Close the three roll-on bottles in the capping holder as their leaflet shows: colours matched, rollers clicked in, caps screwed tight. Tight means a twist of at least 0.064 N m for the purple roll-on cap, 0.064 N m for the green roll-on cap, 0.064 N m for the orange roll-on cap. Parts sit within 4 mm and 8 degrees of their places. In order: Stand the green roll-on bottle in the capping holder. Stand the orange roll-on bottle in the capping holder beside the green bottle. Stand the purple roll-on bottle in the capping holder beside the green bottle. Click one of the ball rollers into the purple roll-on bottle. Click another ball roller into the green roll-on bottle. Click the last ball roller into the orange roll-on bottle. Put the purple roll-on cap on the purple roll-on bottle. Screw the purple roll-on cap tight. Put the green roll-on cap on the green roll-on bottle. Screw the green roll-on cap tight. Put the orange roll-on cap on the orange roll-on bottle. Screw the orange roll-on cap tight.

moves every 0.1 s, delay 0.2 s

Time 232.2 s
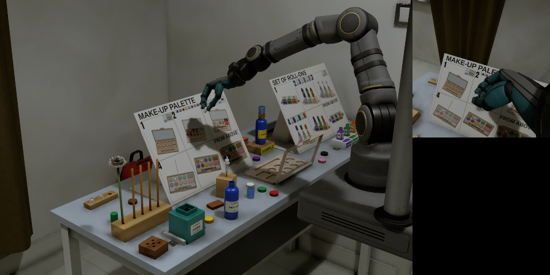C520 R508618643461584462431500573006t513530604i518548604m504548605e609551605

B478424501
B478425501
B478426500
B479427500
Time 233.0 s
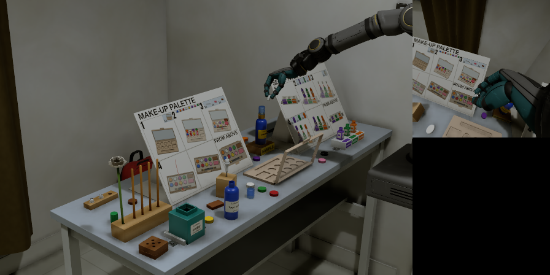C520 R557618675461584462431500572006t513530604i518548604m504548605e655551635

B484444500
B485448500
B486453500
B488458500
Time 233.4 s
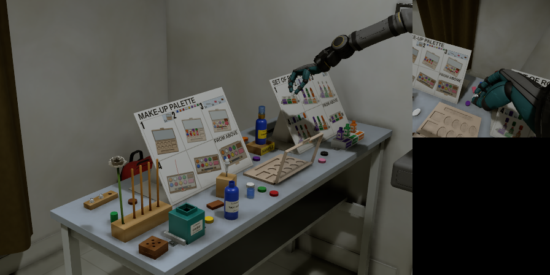C520 R578618690461584462431500572006t513530604i518548604m504548605e677551649

B489464500
B491470500
B493477500
B495483500
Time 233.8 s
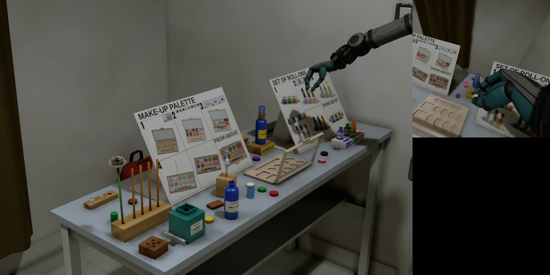C520 R594618700461584462431500572006t513530604i518548604m504548605e692551659

B497489500
hold
hold
hold
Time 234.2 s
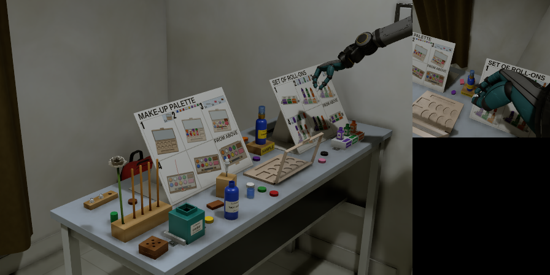C520 R601618704461584462431500572006t513530604i518548604m504548605e699551664

hold
hold
R501495500502501498500
R502491500505502494500
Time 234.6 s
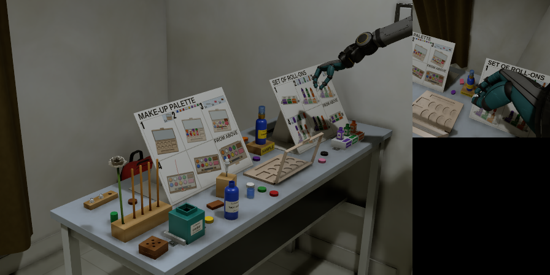C520 R600618704461584462431500572006t513530604i518548604m504548605e699551663

R504490501512502487500
R506492503518502481500
R507499505523501475500
R508505508526502472500t500506498i500496499
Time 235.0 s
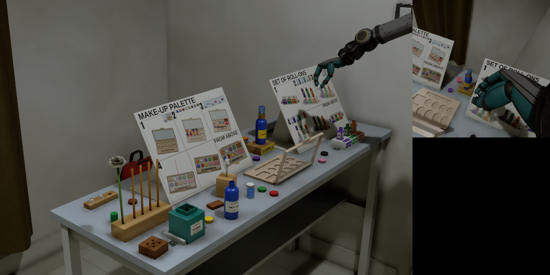C520 R601616704467589469432501573006t513530604i518548604m504548605e697549660

R511513511527503470500t500508498i500495499
R514521513527506470500m500497499
R520532518526510470500i499495498
R526542522524515472500t500508498i499494498m500496499
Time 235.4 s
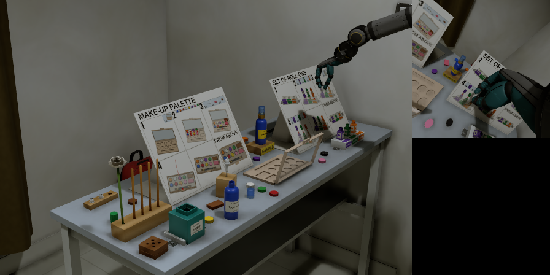C520 R605619707495600495434501575005t513530604i518548605m504548604e689547650

R532550528519521477500
R537556531513526486500
R540559535504530501500
R542560537497532516500
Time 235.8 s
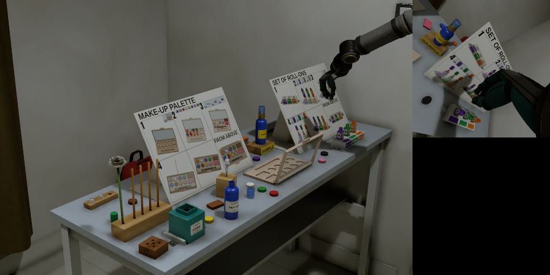C520 R616634716527595517451499587005t513530604i518547605m503547605e675552646

R540557537495530525500
R535552535495526527500i500495498
R525541529497518521500
R516529521499511513500t500507497i499496498
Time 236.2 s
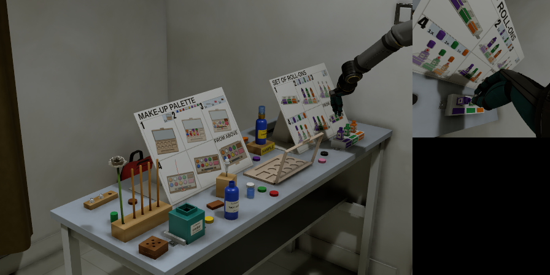C520 R627653727511599507482496598005t513530604i518547605m503547605e669559652

R508516513t500507498
Rt500504499i499498499m500498499
R501502503500501500500t500505499i500497499m500497499
Rt500506498
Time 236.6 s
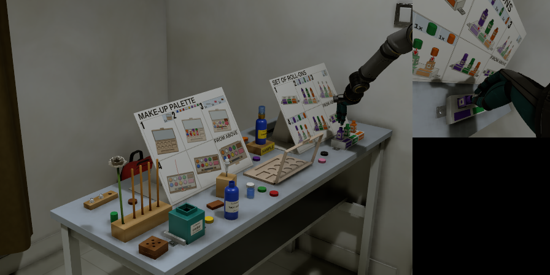C520 R631660732501600505492495600005t513530604i517548604m503547605e667562654

hold
hold
hold
hold
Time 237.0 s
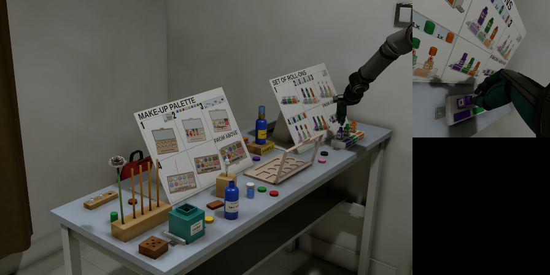C520 R631660733501600505493495600005t513530604i518548605m503547605e667563655

hold
R500500500500500498500
R500501500500500496500
R499503500501500494500e499504503
R498504500501500493500
R499506500
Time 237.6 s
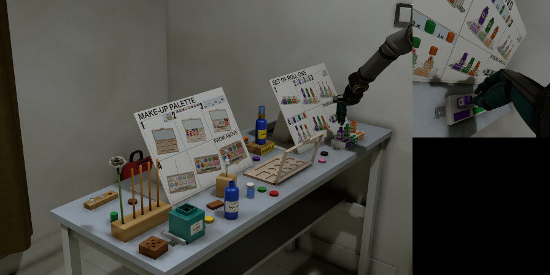C520 R631660733503600505493495600005t513530604i518548605m503547605e667563655

R499507500
R500506500
hold
hold
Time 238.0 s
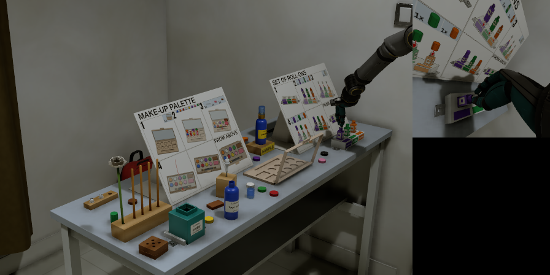C520 R631662733509599506492495600005t513530604i518548605m503547605e666565656

hold
hold
R500503501t500508497i499494498m501496497
R500506501t500509497m501495497
R500509501
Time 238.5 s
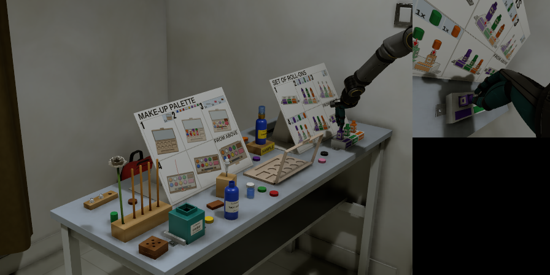C520 R631663733509599506492495600005t513530604i518548605m503547605e665566656

R500511500t500510497i500494498
Rt500511497i500493498m500495498
R500510499t501513496i500492497m500494498
Rt501514495
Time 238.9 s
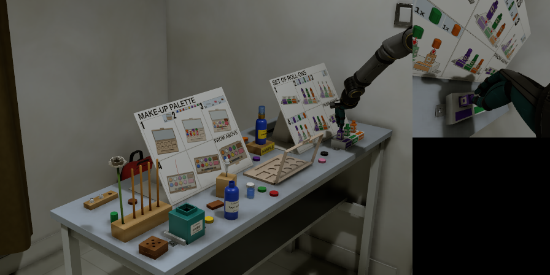C520 R631664733509599506492494600004t513530604i518547604m504547604e664567656

Rt502515495m500495499
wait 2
R500504499t501507498i499497499m500497500
R500501499t500499500i499500500m500499500
R500500499i500501500m500501500
Rt500498500i501501500m500502500
